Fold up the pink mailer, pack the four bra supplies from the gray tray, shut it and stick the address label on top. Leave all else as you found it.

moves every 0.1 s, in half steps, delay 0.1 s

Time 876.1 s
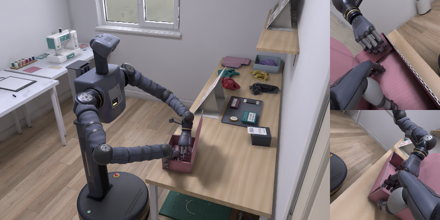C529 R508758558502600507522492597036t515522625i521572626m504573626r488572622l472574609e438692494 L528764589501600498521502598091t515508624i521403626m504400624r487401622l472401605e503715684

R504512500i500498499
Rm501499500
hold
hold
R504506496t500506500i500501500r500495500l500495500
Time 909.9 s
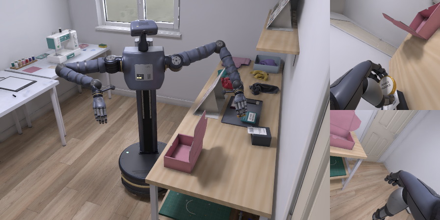C529 R407720616507598480532479408090t515494625i521600625m504599625r487599622l472600605e326670688 L623726643525582448534543584051t515488624i521423626m504421625r488428621l473410609e595646741

L485450445478500489500e504540514
L483448447478500489500
L481448451478500491500
L482446455480500492500
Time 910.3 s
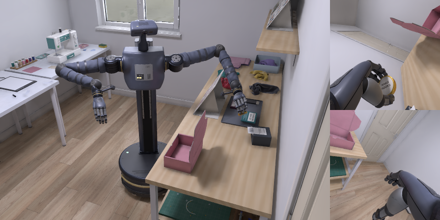C529 R407720616507598480532479408090t515494625i521600625m504599625r487599622l472600605e326670688 L621714630531569435537554575051t515488624i521423626m504421625r488428621l473410609e595654744

L481446459482500490500e503536503
L482446463482502490500i498508498m501504499r500501500e503536503
L483446468483502493500e502530499
L482450470485502493500
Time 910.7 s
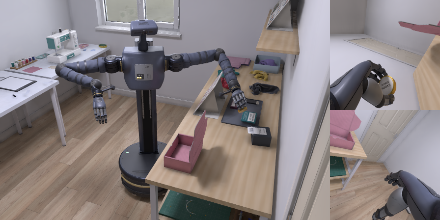C529 R407720616507598480532479408090t515494625i521600625m504599625r487599622l472600605e326670688 L617702620535557426541562567051t515489624i521423626m504421625r488428621l473410609e596662745

L481456473487502494500
L484458478489502497500
L488464484492502498500
L491472489495502496500e503512497
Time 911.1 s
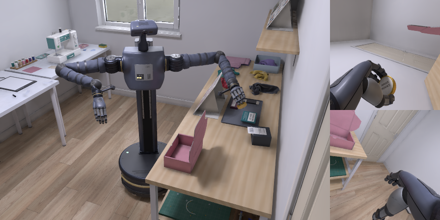C529 R407720616507598480532479408090t515494625i521600625m504599625r487599622l472600605e326670688 L613691614536548420545566560051t515489624i520423625m504421625r488429621l473410609e597665743

L492480491495500496500
L493488494496500499500
hold
hold
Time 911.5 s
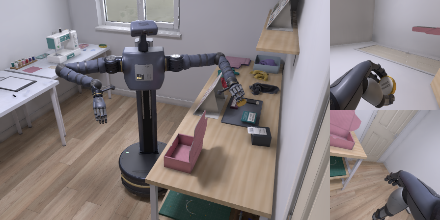C529 R407720616507598480532479408090t515494625i521600625m504599625r487599622l472600605e326671688 L611686612537544418546568557051t515489624i520423625m504421625r488429621l473410609e597668743

hold
L500498500
L495496494499502502500
L485488481500504506500
L471480464503506511500
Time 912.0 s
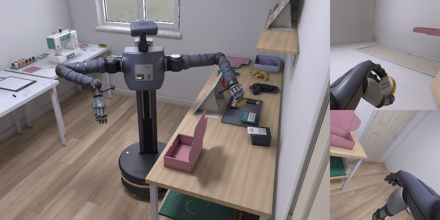C529 R407720616507598480532479408090t515494625i521600625m504599625r487599622l472600605e326671688 L610686611535544418546568557051t515489624i520423625m504421625r488429621l473410609e597667742

L459468450504508516500
Re502500501 L446458442504508520500e511510449
L440452442506508523500e510508447
L440450449506510523500
